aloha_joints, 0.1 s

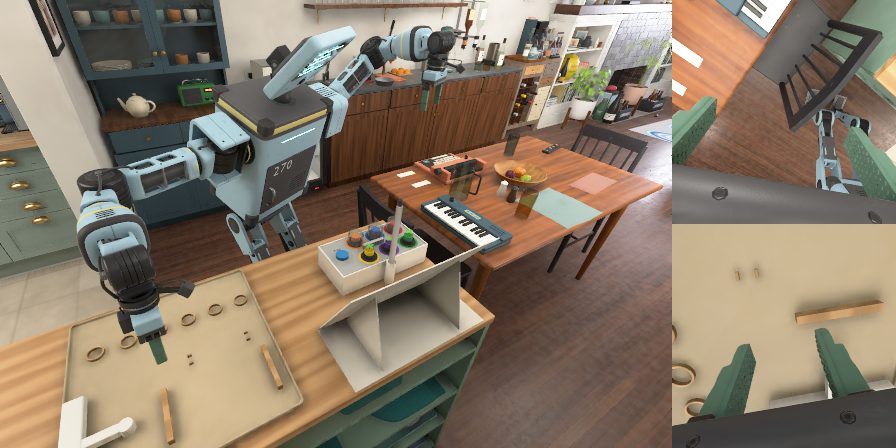R joints 83 96 -66 83 89 -82 -84, 350 -704 123, 9 -9 -99, 94 -31 11, 53. L joints 3 129 31 87 127 -100 16, 425 440 389, 0 0 -100, 0 -100 0, 110. Torso joints 463. Base. Camera 899 -831 756, -47 66 -58, 81 59 1
[0.049, 2.250, 0.536, 1.513, 2.221, -1.742, 0.284, 1.00, 1.450, 1.681, -1.153, 1.443, 1.551, -1.437, -1.469, 0.48, 0.463, 0.000, 0.000, 0.000]

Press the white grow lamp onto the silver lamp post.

[0.048, 2.251, 0.535, 1.513, 2.221, -1.742, 0.284, 1.00, 1.434, 1.628, -1.136, 1.183, 1.580, -1.491, -1.579, 0.48, 0.463, 0.000, 0.000, 0.000]
